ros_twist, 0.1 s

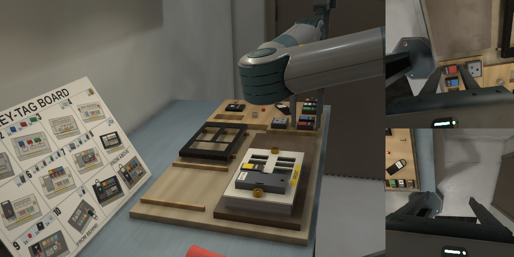R 476 -331 216, 0 0 -100, 0 -100 0, 128. L 434 107 58, 0 0 -100, 99 12 0, 58. Base. Camera 210 1177 469, 46 -81 -36, -88 -46 -7

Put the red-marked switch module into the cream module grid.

right_twist: {linear: {x: 0.000, y: 0.000, z: 0.000}, angular: {x: 0.00, y: 0.00, z: 0.00}}
right_gripper: {position: 0.128}
left_twist: {linear: {x: 0.000, y: 0.000, z: 0.000}, angular: {x: 0.00, y: 0.00, z: 0.00}}
left_gripper: {position: 0.031}
cmd_vel: {linear: {x: 0.000, y: 0.000}, angular: {z: 0.00}}
